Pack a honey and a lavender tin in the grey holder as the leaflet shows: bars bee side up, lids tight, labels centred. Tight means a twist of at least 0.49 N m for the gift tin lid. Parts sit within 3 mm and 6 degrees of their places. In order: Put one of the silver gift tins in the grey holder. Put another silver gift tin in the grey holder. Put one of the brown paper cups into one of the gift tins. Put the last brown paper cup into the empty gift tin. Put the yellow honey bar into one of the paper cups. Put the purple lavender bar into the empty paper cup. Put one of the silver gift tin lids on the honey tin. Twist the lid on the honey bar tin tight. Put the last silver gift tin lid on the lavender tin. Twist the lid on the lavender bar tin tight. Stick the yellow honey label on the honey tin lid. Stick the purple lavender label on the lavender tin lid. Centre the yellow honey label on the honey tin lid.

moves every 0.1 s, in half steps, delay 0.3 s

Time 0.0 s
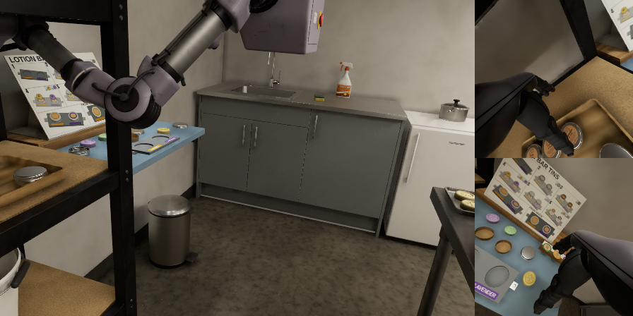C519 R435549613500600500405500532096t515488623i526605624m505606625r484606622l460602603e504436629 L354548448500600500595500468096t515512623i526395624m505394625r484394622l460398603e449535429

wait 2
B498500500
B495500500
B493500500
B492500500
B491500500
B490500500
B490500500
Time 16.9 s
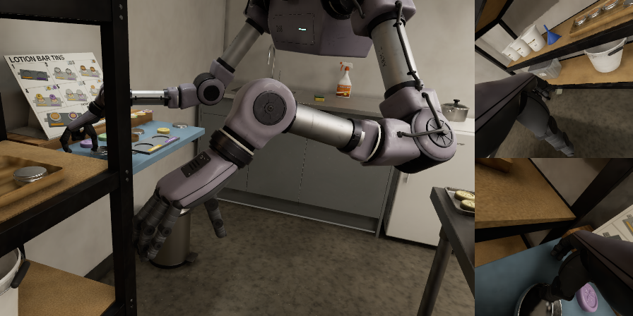C519 R375600533500600500402500480065t515507624i524587626m505586625r489540566l473537560e478544550 L484570364500600500593500537096t515512623i526395624m505394625r484394622l460398603e582538399

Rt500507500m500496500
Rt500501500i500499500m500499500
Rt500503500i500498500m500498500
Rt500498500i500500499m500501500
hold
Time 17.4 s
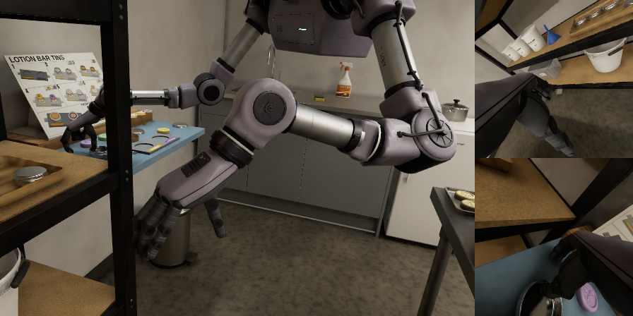C519 R375600533500600500402500480051t515514625i524581626m505580625r489540566l473537559e478544550 L484570364500600500593500537096t515512623i526395624m505394625r484394622l460398603e582538399

Ri500501500
Rm500501500
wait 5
R500494500t500497500i500503500m500504500
R500488500t500493500i501507500m500507500
R500480500t500490500i501510500m500510500
R501474502t500489500i501511500m500511500
R507468502t500488500i501511500m500511500
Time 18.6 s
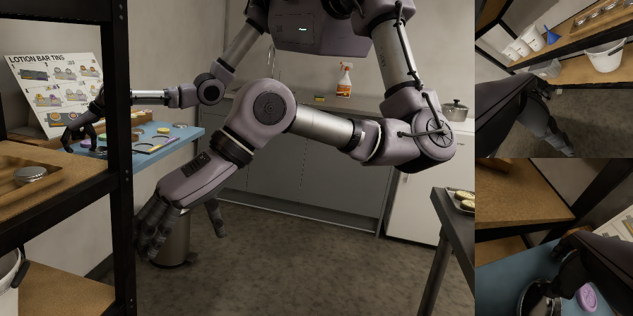C519 R375598533500600500402500480059t515510625i524584626m505584625r489540566l473537559e478544550 L484570364500600500593500537096t515512623i526395624m505394625r484394622l460398603e582538399

R517466504t500489500i501509500m500511500
R541470508i501506500m500507500
R561480513500502500500
R560492515i500501500
R544498512
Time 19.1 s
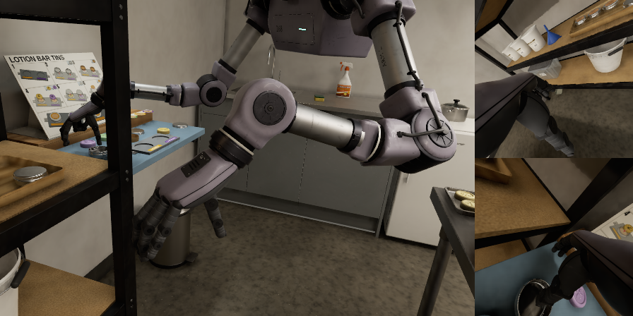C519 R379590534500600500402500480092t515493625i525600626m505600626r489540566l473537559e483546553 L483570364500600500593500537096t515512623i526395624m505394625r484394622l460398603e582538399

R524500506
R510502502
hold
hold
R498516501t500501500i500499500m500499500
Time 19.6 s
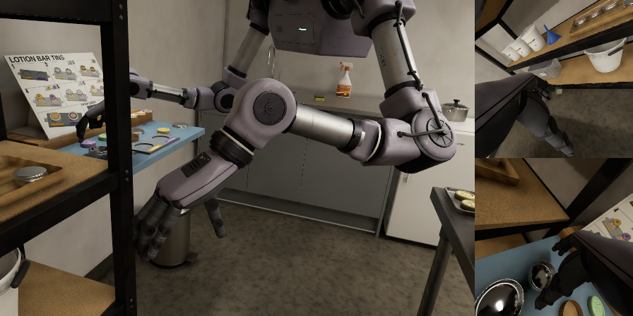C519 R389589537500600500402500481094t515492624i525601626m505601625r489540566l473537559e492551557 L484570364500600500593500537096t515512623i526395624m505394625r484394622l460398603e582538399

R500534503t500504500i500495500m500495500
R500542503t500508500i499492500m500492500
R500540503t500510500i499490500m500490500
R500532500t500511500i499490500m500489500
R500520500t500511500i499490500m500489500
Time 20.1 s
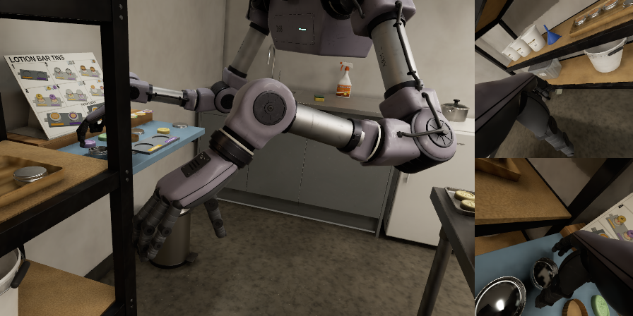C519 R389595537500600500402500481085t515497625i525596626m505597625r489540566l473537559e492551557 L484570364500600500593500537096t515512623i526395624m505394625r484394622l460398603e582538399

Rt500500499i500501500m500499500
Rt500506500i500498500m500497500
R500500500t501515499i500494500m500494499r500500497l500500498
Rt501525498i499487499m500488498
Rm500489498r500500497l500500497
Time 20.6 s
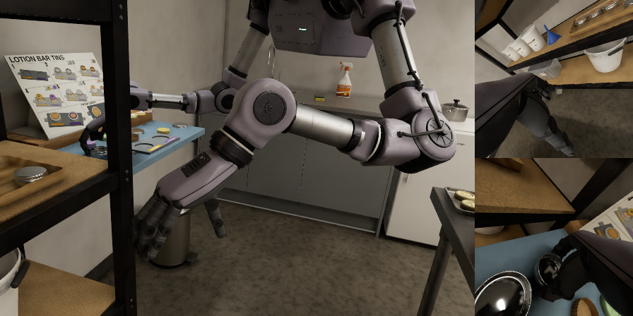C519 R389599537500600500402500481065t515507624i524587626m505586626r489540566l473537559e492551557 L484570364500600500593500537096t515512623i526395624m505394625r484394622l460398603e582538400

Rt501523497i499487499m500487498r500500497
R500496500i499487499l500500498
R504476502r500500497l500500498
R511454509t502523497i499488499r500501497l500500498
R537452531502508499500
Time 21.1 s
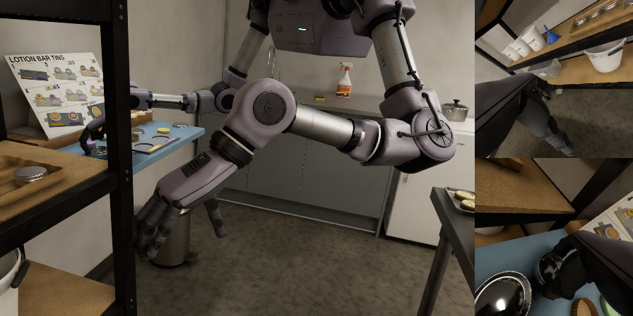C519 R389599537500600500402500481059t514510625i524585625m505584625r489540561l473537556e492551557 L484570364500600500593500537096t515512623i526395624m505394625r484394622l460398603e582538399

R564462553502516499500t502522497m500489498r500501497l500501498
R583484566500520500500
R585496572500520500500t502521497i499489499r500501498l500501498
R588500572500520500500l500501499
R584502571499520498500r500501499l500501499
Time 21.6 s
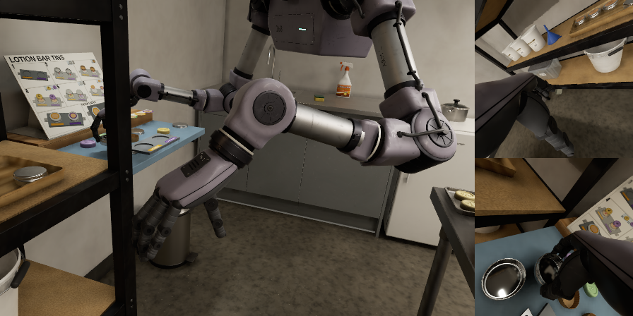C519 R398590545500600501401500489059t514510625i524585625m505584625r488541557l473538553e499553564 L484570364500600500593500537096t515512623i526395624m505394625r484394622l460398603e582538399

R567512554499516498500t502520498i499490500l500501499
R545518538500510500500
R523516517500506500500t502519498m500491499l500501499
R509508508
Rt502520498
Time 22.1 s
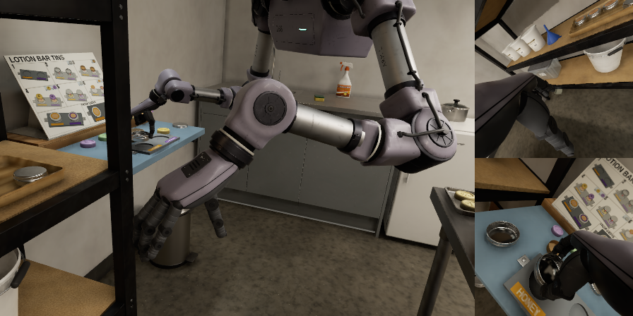C519 R419591562499600500400499505059t515510624i524585625m505584625r488543555l472539551e520551585 L484570364500600500593500537096t515512623i526395624m505394625r484394622l460398603e582538399

Rm500490498
hold
hold
R498510501
R497520500
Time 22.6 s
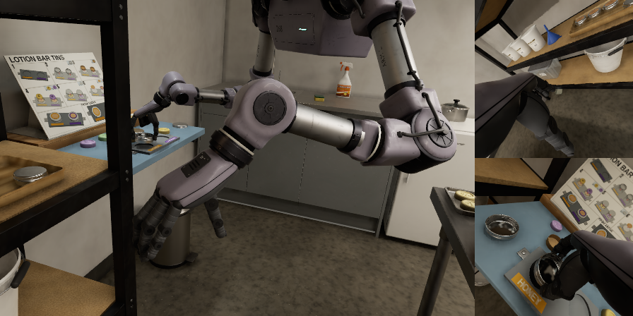C519 R421592563499600500400499507059t515510624i524585626m505584625r488543555l472540550e523550587 L484570364500600500593500537096t515512623i526395624m505394625r484394622l460398603e582538399

R497524500
R496520501
R497512500
R499506496
R502504493
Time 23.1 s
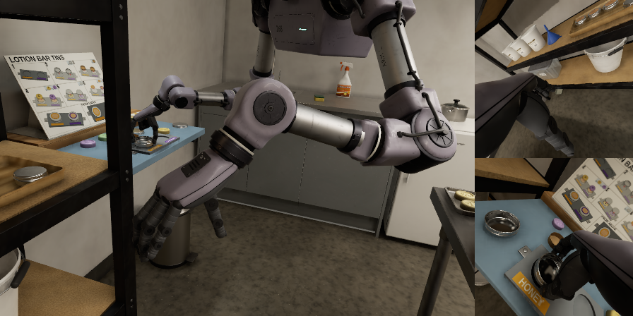C519 R420597563500600500400500507059t515510624i524585626m505584625r488543555l472540550e523551586 L484570364500600500593500537096t515512623i526395624m505394625r484394622l460398603e582538400

R505502496
R506502500
R507502502
R504502505
R502504506
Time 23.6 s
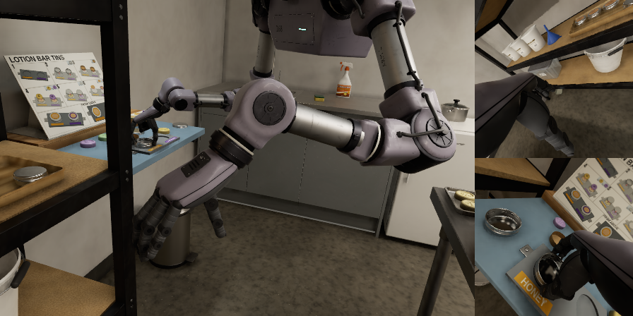C519 R420598563499600500400499507059t515510624i524585626m505584625r488543555l472540550e523551584 L484570364500600500593500537096t515512623i526395624m505394625r484394622l460398603e582538400

R500504506t502521497i499488499m500489498
R497504505
R495502504
R496502501t500522497m500490499
R499504498502500499500
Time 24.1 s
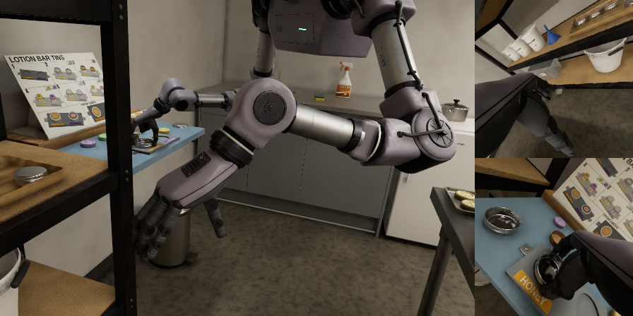C519 R420598563499600500400499507059t516510625i524585626m505584625r488543555l472540550e524551586 L484570364500600500593500537096t515512623i526395624m505394625r484394622l460398603e582538399

R502504499t499521497i499491499m500492499
hold
R503504500t499519498
Ri500492500m500492499
Rt500518498m500493499
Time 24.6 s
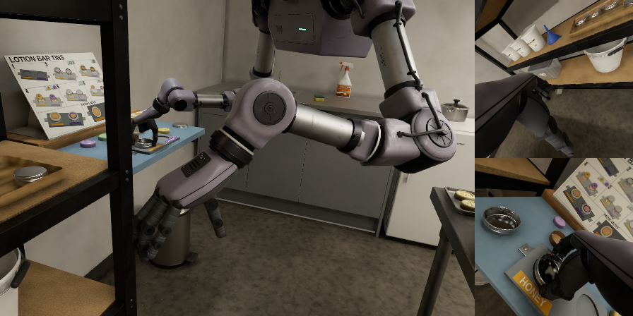C519 R420598563500600501400500507059t516509624i524584625m505583625r488543555l472540550e523551585 L484570364500600500593500537096t515512623i526395624m505394625r484394622l460398603e582538400

Rt500513499i500494500m500495499
Rt500504500i500498500m500498500
Rt500499500i500500499m500500501
Ri500501500m500501500
Rt500499500i500501500
Ri500501500m500502500
Rt500498500i500503500m500504500
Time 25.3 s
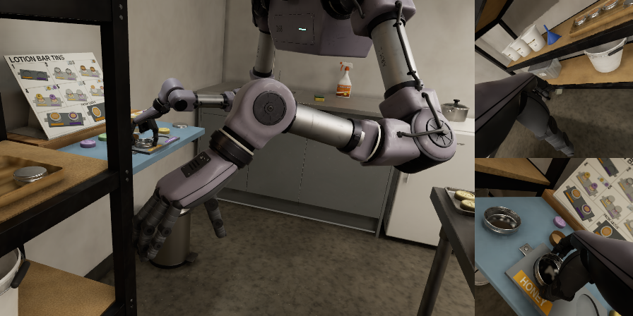C519 R420598563500600501400500507062t515507624i524585625m505584625r488543555l472540550e523551585 L484570364500600500593500537096t515512623i526395624m505394625r484394622l460398603e582538400

Rt500493500i501507500m500508500r500499503l500499503
Rt500489500i501509500m500513500r500499505l500499504
Rt500484499i501510500m500517500r500499505l500499504
Rt500486499i501509501m500520500r500499506l500499505
R500500500t500494500m500513500r500499505l500499504
Rt500500501m500501500r500499505l500499504
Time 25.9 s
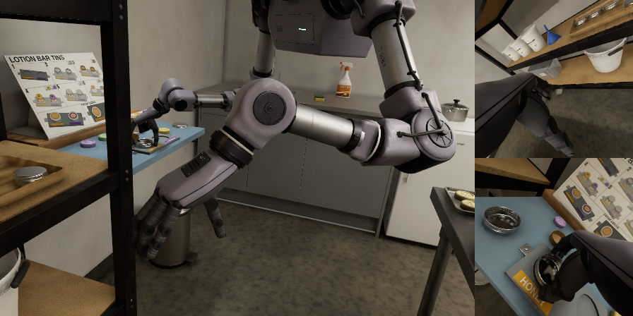C519 R420598563500600501400500507078t515499624i525594625m505591624r488542559l473539554e523551585 L484570364500600500593500537096t515512623i526395624m505394625r484394622l460398603e582538399

Rm500495501
Rm500494501
Rm500497500
hold
R500498500
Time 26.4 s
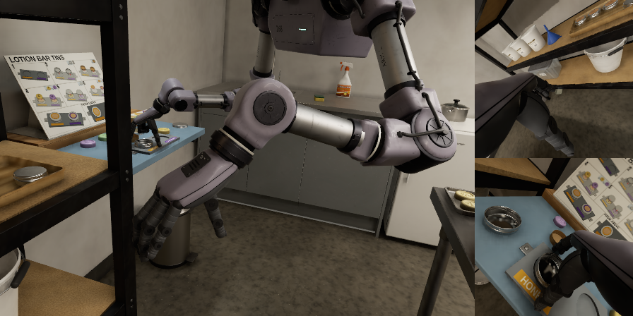C519 R420599563500600501400500507096t515492624i525601626m505604625r489540566l473538559e523551585 L484570364500600500593500537096t515512623i526395624m505394625r484394622l460398603e582538399

R500492500
R499476496
R497460490500498500500
R491458474500488500500
R486466456499478498500
